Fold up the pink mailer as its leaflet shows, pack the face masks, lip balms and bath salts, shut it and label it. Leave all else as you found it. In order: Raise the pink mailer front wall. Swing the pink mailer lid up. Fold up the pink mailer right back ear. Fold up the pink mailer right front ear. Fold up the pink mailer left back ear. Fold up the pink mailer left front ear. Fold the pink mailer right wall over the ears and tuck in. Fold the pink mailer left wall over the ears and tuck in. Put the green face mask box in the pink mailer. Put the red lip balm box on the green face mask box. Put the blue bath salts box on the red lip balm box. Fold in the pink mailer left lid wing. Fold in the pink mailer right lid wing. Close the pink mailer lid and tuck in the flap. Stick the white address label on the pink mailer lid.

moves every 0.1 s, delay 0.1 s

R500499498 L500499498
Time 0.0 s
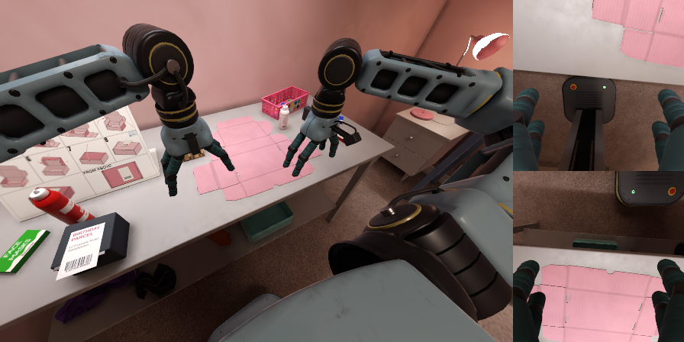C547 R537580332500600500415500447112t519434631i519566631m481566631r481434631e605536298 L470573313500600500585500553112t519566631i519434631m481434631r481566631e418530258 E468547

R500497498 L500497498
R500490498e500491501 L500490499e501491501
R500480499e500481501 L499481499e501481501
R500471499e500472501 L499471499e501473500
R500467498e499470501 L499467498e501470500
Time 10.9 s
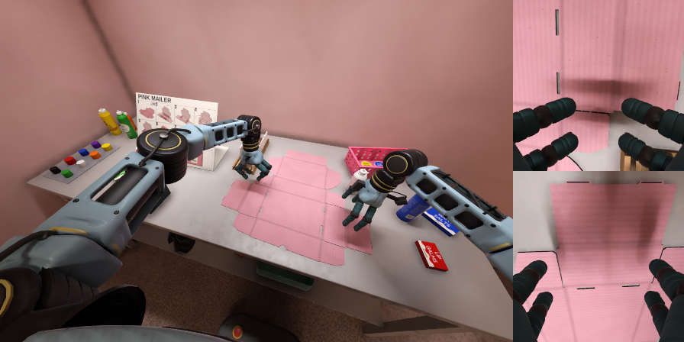C545 R580627327479598501466493406099t519442631i519558631m481558631r481442631e612576252 L499631367508597478406515532036t519526611i519474611m481474611r481526611e452560318 E517545

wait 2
R499499499
L498499497
hold
R499499499 L498499497
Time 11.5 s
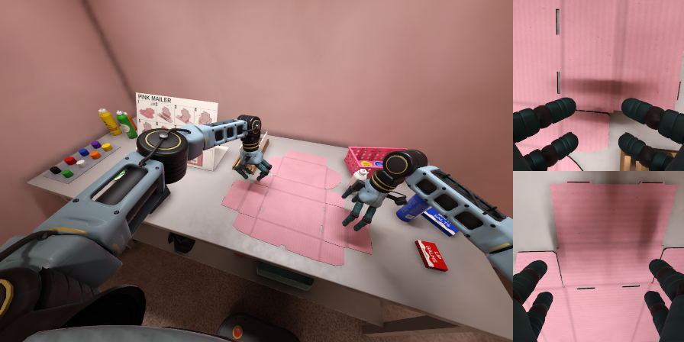C545 R580627327479598501466494406099t519442631i519558631m481558631r481442631e612576252 L499631367508597478406515532036t519526611i519474611m481474611r481526611e452560318 E517545

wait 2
R499499499
hold
R499501499 L500501498
R500511499 L500511499501500499500
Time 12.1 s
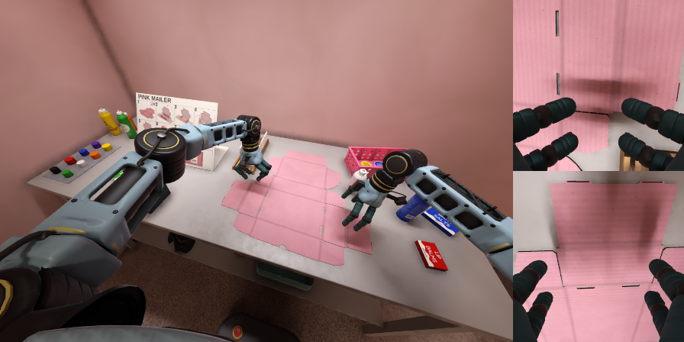C545 R580627327479598501466494406099t519442631i519558631m481558631r481442631e612576252 L499631367508597478406515532036t519526611i519474611m481474611r481526611e451560318 E517545

R500523500 L501523500502500499500
R501533500 L501532501503500499500
R500535500500500501500 L501534500504499499500
R500528499 L500527500504499499500
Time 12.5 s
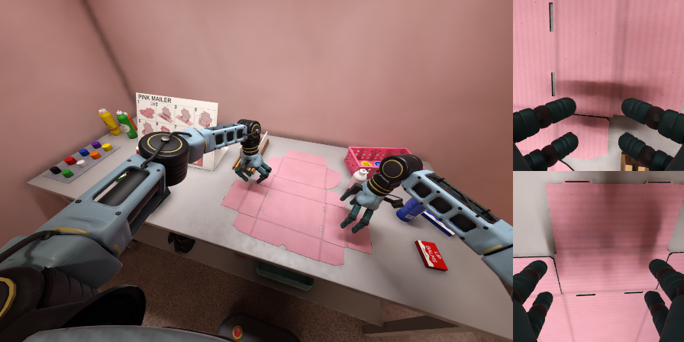C545 R580632327479598501466494406099t519442631i519558631m481558631r481442631e612578252 L499637367509597479407515532036t519526611i519474611m481474611r481526611e452563318 E517545

R500519499 L499519499
hold
hold
hold
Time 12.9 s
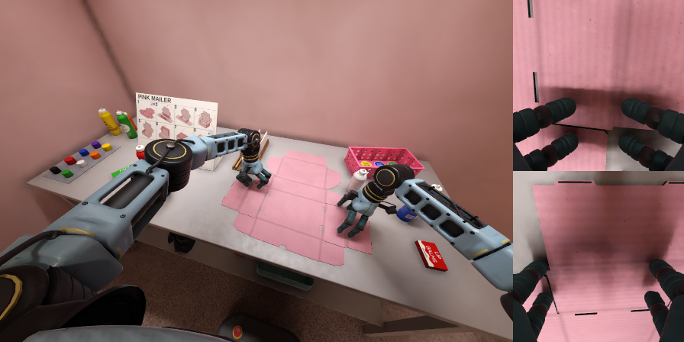C545 R581639327478597501466493406099t519442631i519558631m481558631r481442631e611581252 L500644368510598482406515532036t519526611i519474611m481474611r481526611e453566317 E517545

hold
L500500499
hold
Rt500500501 L500500499
hold
L500501499
Lr500501500
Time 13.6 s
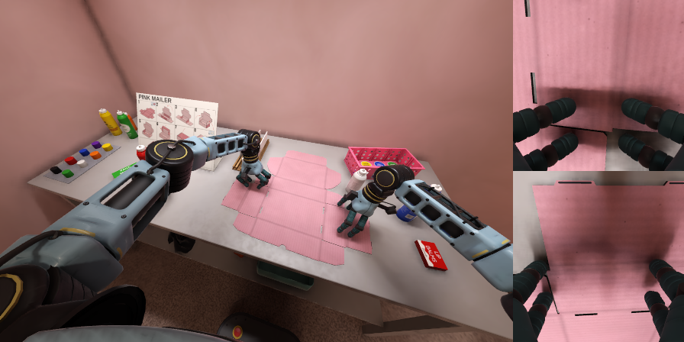C544 R581639328478598502466494406099t518442632i519558631m481558631r481442631e611581252 L500644368510598483406515532036t519526611i519474611m481474611r481526611e453567317 E517545

hold
L500500499
Rt501499500
hold
R499501498 L500499498
R498500495 L499498495498500500500r500502501
R496499489t500499499 L496497489
R494499482 L493497480497500501500e481490503
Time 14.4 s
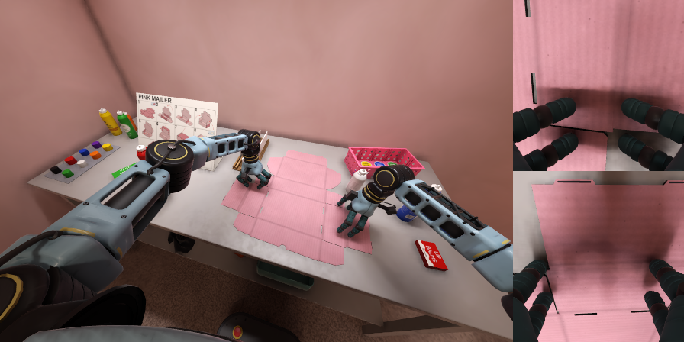C545 R581639327478598502466494406100t519441631i519558631m481558631r481442631e611581252 L500644368510598482406515532036t519526611i519474611m481474611r481526610e453567317 E517545

R492498475499499500500 L490498473497499501500r500502501
R491498471t500502501 L488498467496499501500r500501501
R491499470499498500500 L488499465r500501500
R491499471 L488499465496499501500r500499500
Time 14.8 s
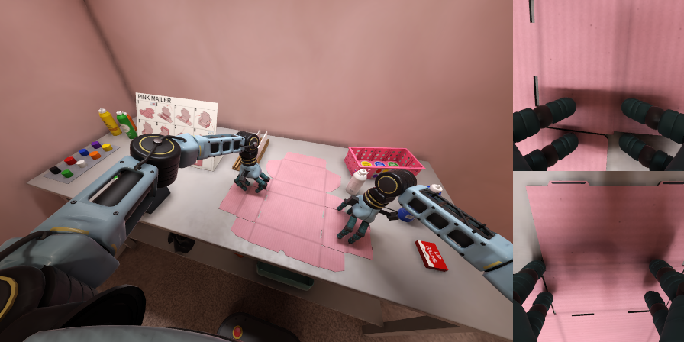C545 R578639321478598501467494406101t519441631i519558631m481558631r481442631e614581247 L497644361509598480406515531036t519526611i519474611m481474611r481527611e445563318 E517545

R491500471499498501500t500501500 L488500465
R491500471 L488500465497499501500
R491500471500498501500 L488500465498498500500
R490500470500498500500e509494484 L488499465498498500500
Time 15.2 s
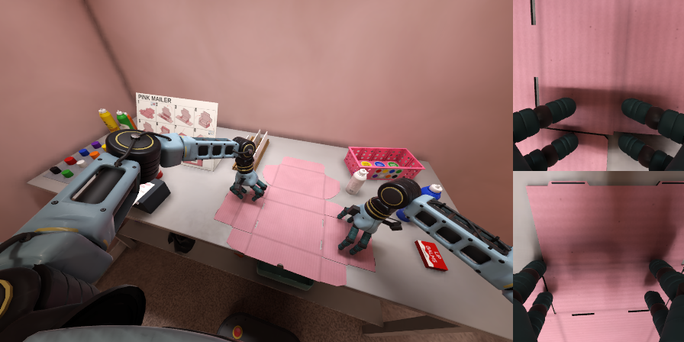C545 R576639312478598501469494405100t519441631i519558631m481558631r481442631e617581241 L494644351508597477406515529036t519526611i519474611m481474611r481526611e435560317 E517545

R490499471499498500500t499501500e509493484 L489499465r500501500
R490499471499498500500e508494485 L489499466499498500500
R491499471499498500500t500502500 L489500466
R491500471t500501500 L489500466499498500500
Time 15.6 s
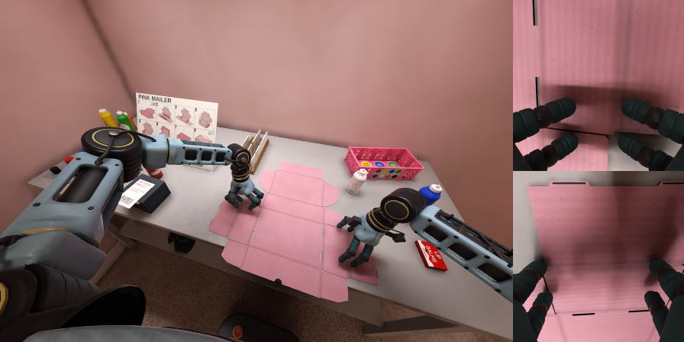C545 R573639304478598500470494405100t518442631i519558631m481558631r481442631e620579236 L490644340508597476405515527036t519526611i519474611m481474611r481526611e427558316 E517545

R492500475 L490499471
L493500480
R497499491500499501500
Rt500499501
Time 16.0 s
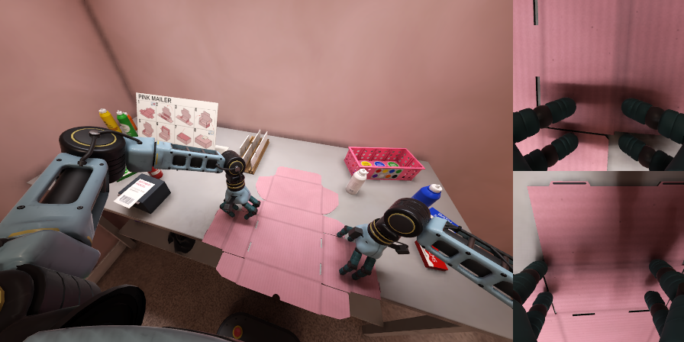C545 R571639296479598500472494404099t518443631i519558631m481558631r481442631e622578231 L488644332509597476405515526036t519526611i519474611m481474611r481526611e421556314 E517545

hold
R500500499
Rt501500500
R497495504500500499500t500502500i500496501m500496501r500504501 L501493497501503500500
R492487512500500497500t500505501i500491502m500491502r500509502 L503482492502507500500
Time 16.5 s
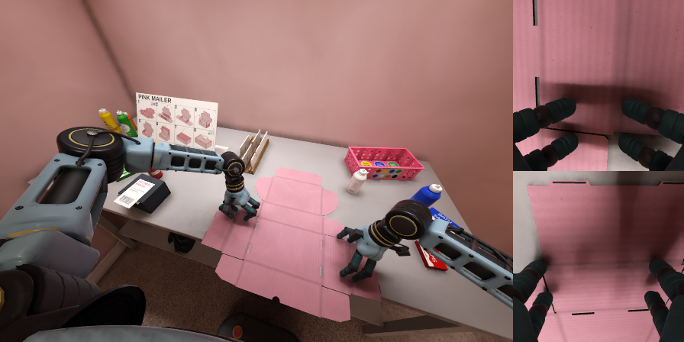C545 R570639295478597500473493404100t518441632i519558631m481558631r481442631e622578230 L487644331509597476405515526036t519526611i519474611m481474611r481526610e421556314 E517545

R482484524500500494500t500506501i500491502m500491502r500509502 L507477482504516499500
R470489536500500490500t500506501i500491501m500491501r500509501 L511482469506526499500
R460498544500501486500t500500499i500504498m500504498r500496498 L513492457508534499500e509487503
R453503550500501485500t500506500i500490500m500490500r500510500 L515498450510539499500e514489505
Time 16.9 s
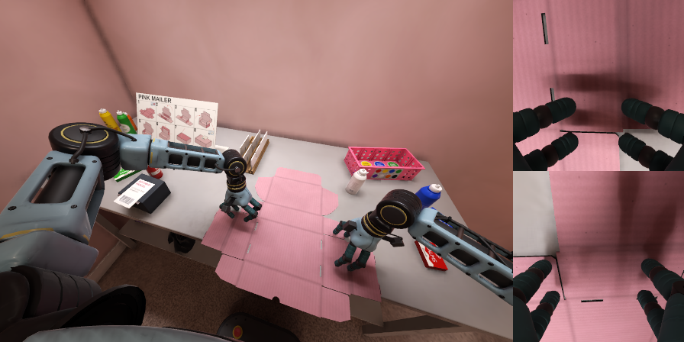C544 R567636301482598499472494404086t519447633i519549633m481549633r481451633e619579238 L489639327506597478409514538036t519526611i519474611m481474611r481526611e420554313 E517545

R457508545501501486500t500497498i500505498m500505498r500495498 L515501447510541499500
R466513534501500489500t500497499i500505499m500505499r500495499 L515501446510542498500
R478517521502500492500 L515501445510542498500
R489519510i500505499m500505499r500495499 L515501445510541498500
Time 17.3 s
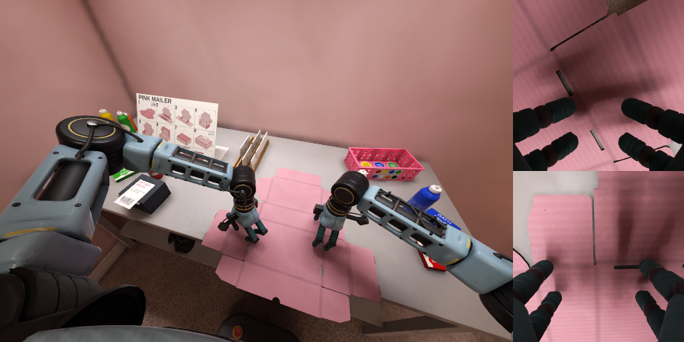C545 R554638315497600498471498404087t519447631i519550632m481550632r481450632e605583257 L494639311500599488433509574036t519526611i519474611m481474611r481526611e425551315 E517545

R496517503 L516501445510541499500
L516502445510541499500e540496508
Rr500498500 L516503446510541499500e546497507
L515503447509541499500e551499504
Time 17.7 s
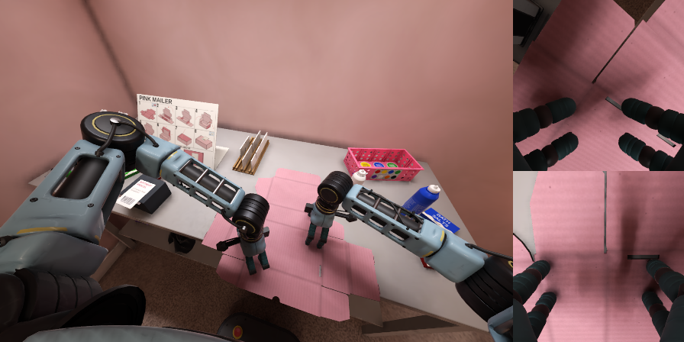C544 R552642319500600500471500404093t519445631i519554631m481554631r481446631e602584261 L498640296498600500471500596036t519526611i519474611m481474611r481526611e435551318 E517545

Ri500501500r500498500 L514506450511540499500e557502501
L513512455513536498500
Rr500497500 L510518466517528497500
Rm500501501 L507523482520518496500
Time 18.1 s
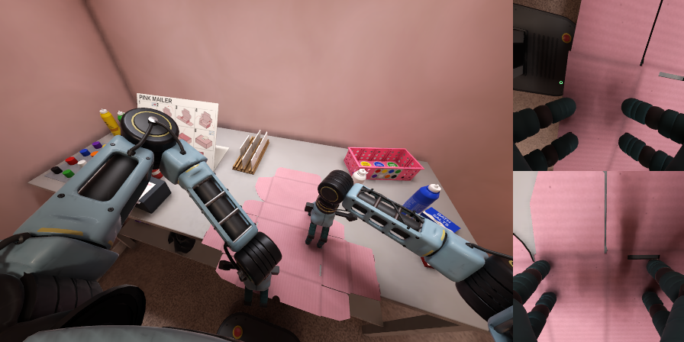C544 R552641319500600500471500404094t519445631i519555631m481555631r481447631e602584262 L503641281501599512514488598036t519526611i519474611m481474611r481526611e452550319 E517545

Ri500501501r500496500 L506521498520509494500
L506515510518503494500
L505502514510501496500
Rr500495500 L504487514499500500500e490483502
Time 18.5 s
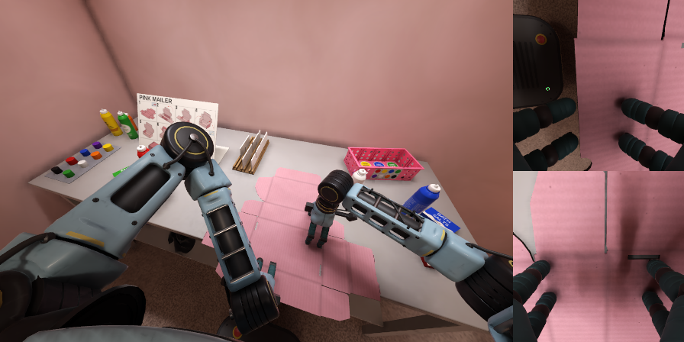C544 R552641319500600500471500404094t519445631i519555631m481555631r481447631e601584262 L505648278509595531528468590036t519526611i519474611m481474611r481526611e466556317 E517545

L503476514488500504500e471470506
L504470516480500506500
Rr500495500 L506469520478500506500i500501499m500501499
L509470525480500505500
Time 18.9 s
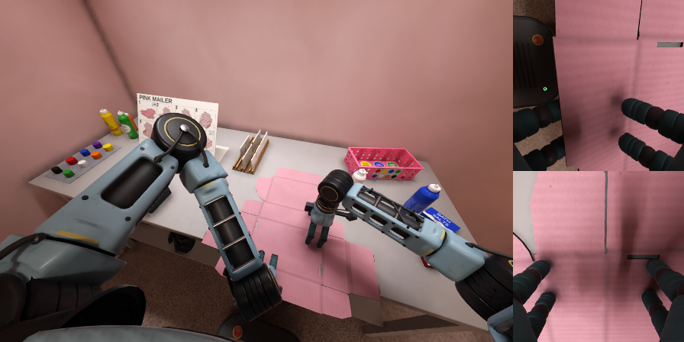C544 R552641319500600500471500404094t519445631i519555631m481555631r481445631e601584262 L506643282507596526528473592038t519526611i519472612m481473612r481526611e461550318 E517545

L511474529484500503500i500502498
Rm500502500 L512479533489500502500m500502498
L512485536
L512491537499499500500i500502498
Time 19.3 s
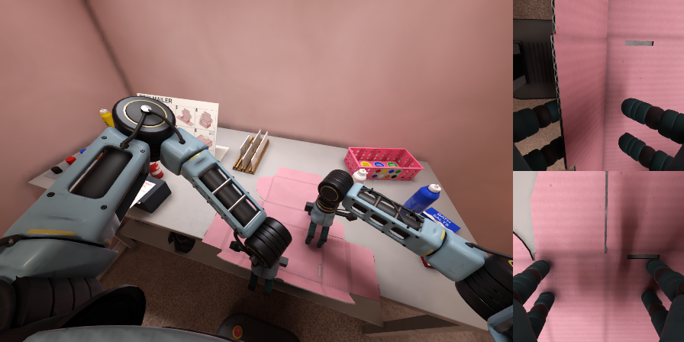C544 R552641319500600500471500404094t519445631i519555631m481554631r481444631e602584262 L508635289502600509530491595037t519526611i519473611m481473612r481526611e450544319 E517545

Ri500502499 L512498537502499499500m500502498
L512503537506499498500e500498500
Rm500503499r500498499 L510506531506500498500e502499500
L507504521505500498500
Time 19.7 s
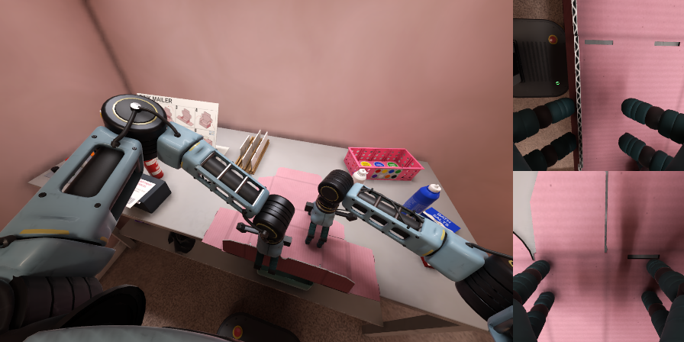C544 R552641319500600500471500404094t519445631i519555631m481554631r481444631e602584262 L512634299502600509529491595036t519526611i519474611m481473611r481526611e447544318 E517545

hold
hold
hold
Ri500500501r500499500 Li500499501
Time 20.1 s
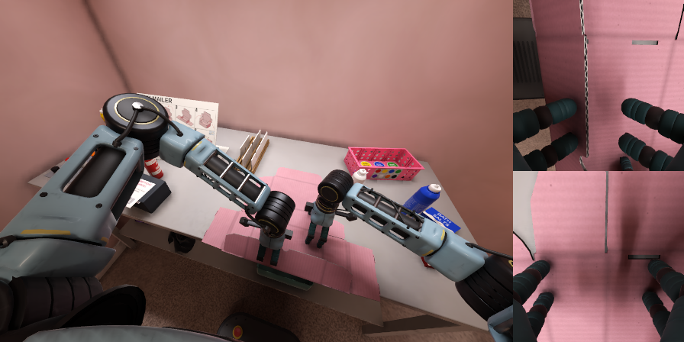C544 R552641319500600500471500404095t519445631i519556631m481555630r481444631e602584262 L513634304504599513529486595035t519526611i519475610m481474611r481526611e448543318 E517545

Rt500500501m500503501
Ri500499501
Rr500500501
Rr500501500 L498497494498499500500
L494492480494499502500
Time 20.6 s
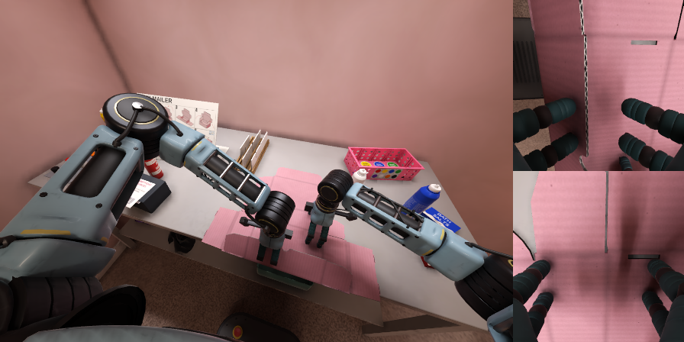C544 R552641319500600500471500404095t519445631i519556631m481555631r481443631e602584262 L513634304504599513529486595036t519526611i519474611m481474610r481526611e448543318 E517545

Rm500500501r500501500 L490486466492500502500
Rt500504500i500493501m500493501r500507501 L487481457492500502500
Rt500508501i500487502m500487502r500513502 L485476465494496500500
Rr500512502 L483471488495489498500m500500501
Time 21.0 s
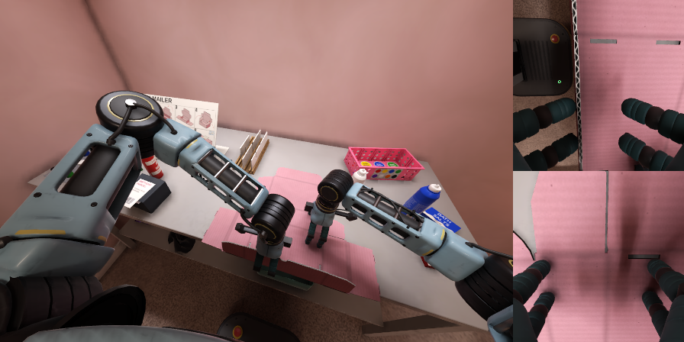C544 R552641319500600500471500404094t519445631i519556631m481555631r481445631e602584262 L511630295503600507529492595036t519526611i519474611m481475610r481526611e446542318 E517545

Rt500506501i500490501m500490501r500510501 L481473517495479495500e455489493
Rt500504501i500492501m500493501r500507501 L479484544494471492500m500499501e441498491
Rt500503501i500494501m500495501r500505501 L478496563493464489500e437508488
Rt500502500i500496501m500496501r500503501 L477504572493461488500
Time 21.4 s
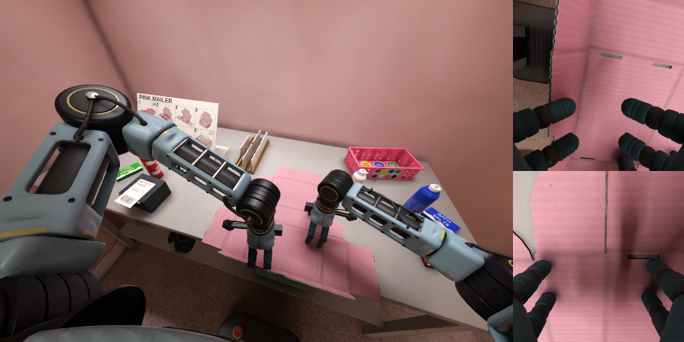C544 R552641319500600500471500404093t519446631i519555631m481554631r481446631e602584262 L505623299507600503508497600036t519526611i519474611m481474610r481526611e435539317 E517545

Rt500501500i500497501m500497501r500502501 L477508577493460489500
Rm500498501 L480509579492460490500
Ri500498500r500501500 L485512582490461492500
L494516584486463494500
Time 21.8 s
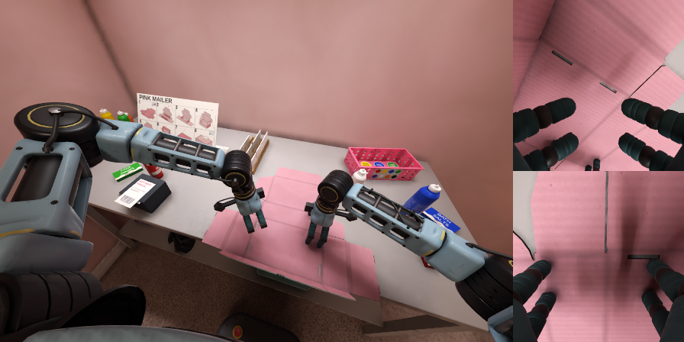C544 R552641319500600500471500404093t519446631i519555631m481554631r481446631e602584262 L499625322519598499466507594036t519526611i519474611m481474610r481526611e419544313 E517545

Rt500500501m500499500 L502519585483465496500
L508521586480467497500
Rr500500501 L511520581480470498500
R501511499499500500500i500499501 L513519573482474498500
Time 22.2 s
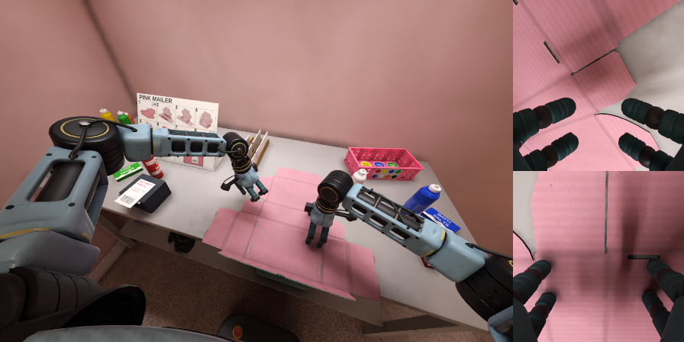C544 R552641319501600500471501404093t519446631i519555631m481554630r481446631e602584262 L499631348524596489435525572036t519526611i519474611m481474610r481526611e423552315 E517545

L513517565484476498500
L511514548488482498500
Rt500499500m500499501 L508509529
L506505512497494499500
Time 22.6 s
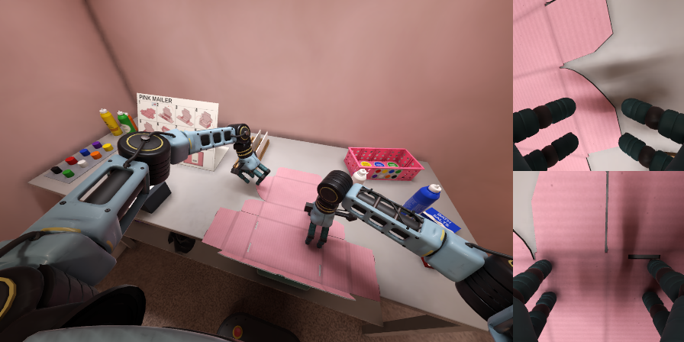C544 R552641319501600501471501404093t519447632i519556631m481555630r481447631e602584262 L502636368530593478421537549036t519526611i519474611m481474610r481526611e442562319 E517545

L504502504499498500500
hold
hold
hold
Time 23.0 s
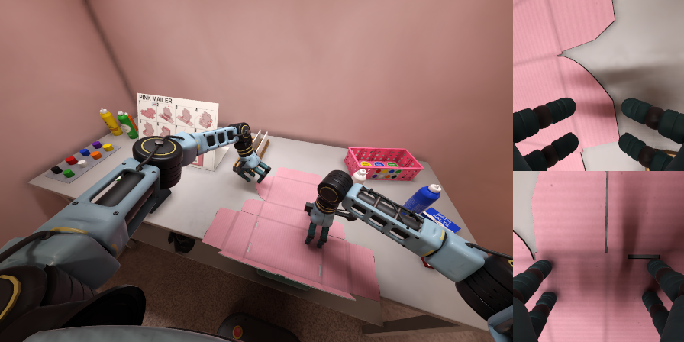C544 R552641319501600501471501404093t519446632i519555631m481555631r481446631e602584262 L503637369531593478420538546036t519526611i519474611m481474610r481526611e448565319 E517545

hold
L503511501503500500500
L505520503505499499500
L505524503506499499500
L505521502
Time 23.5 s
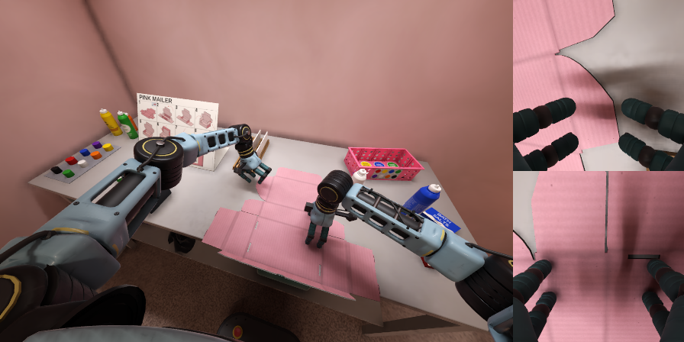C544 R552641319501600501471501404093t519446632i519555631m481555631r481446631e602584262 L503639370531593480420537547036t519526611i519474611m481474610r481526611e449566319 E517545

L509513500500501500500
L513507497497502500500
L513501497502500498500
L508497497509498494500
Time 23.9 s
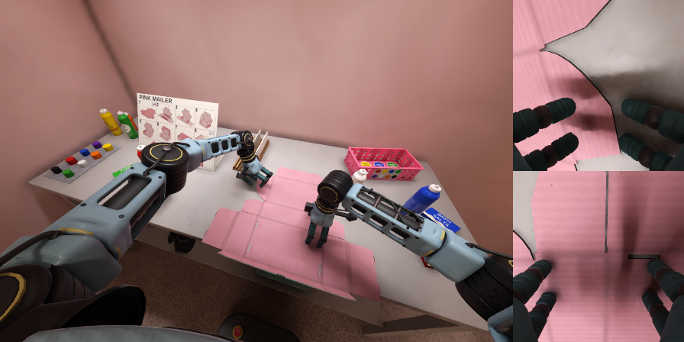C544 R552641319501600501471501404093t519446632i519555631m481555631r481446631e602584262 L506644370531593481420537548036t519526611i519474611m481474610r481526611e452569318 E517545

L505496497516497490500
L504495496520496488500e444481500
L504495496521494487500
L505495496521491488500r500498498
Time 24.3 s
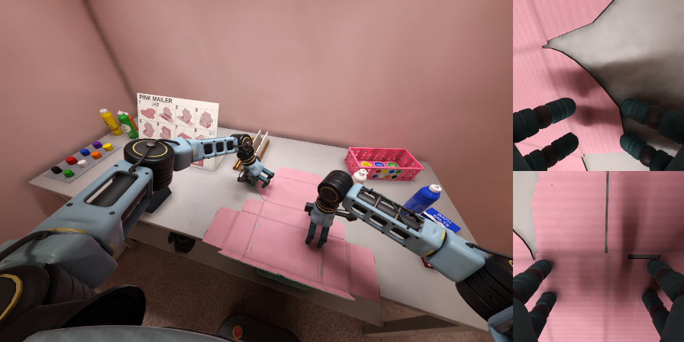C544 R552641319501600500470501405093t519446632i519556631m481555631r481446631e602584262 L507643370538592494421536550036t519526611i519474611m481474610r481528612e441565318 E517545

L506496496518489490500
L507496497516486492500
L508496498512483494500r500497497
L509496499509479496500e501482501
